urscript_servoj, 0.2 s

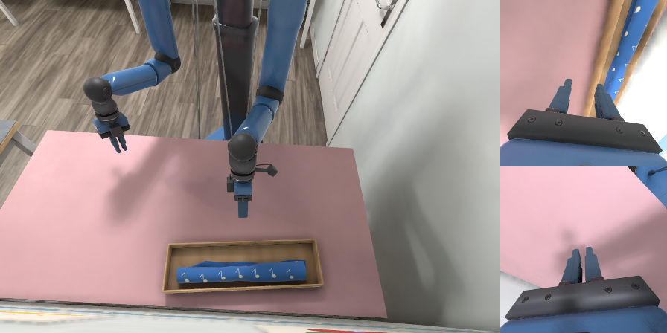R joints 12 -5 119 6 -99 -67, 447 -270 876, 27 4 -96, -81 55 -21, 12. L joints -3 8 106 -8 -91 -72, 556 222 895, 39 12 -91, 87 27 40, 44. Torso joints 697. Camera 826 288 1624, -50 -10 -86, -26 97 4
servoj([0.2051, -0.0831, 2.0706, 0.0985, -1.7229, -1.1676]) # right
rq_move(222) # right
servoj([-0.0520, 0.1319, 1.8515, -0.1388, -1.5895, -1.2527]) # left
rq_move(135) # left
set_torso([0.697])

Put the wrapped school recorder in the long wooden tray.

halt
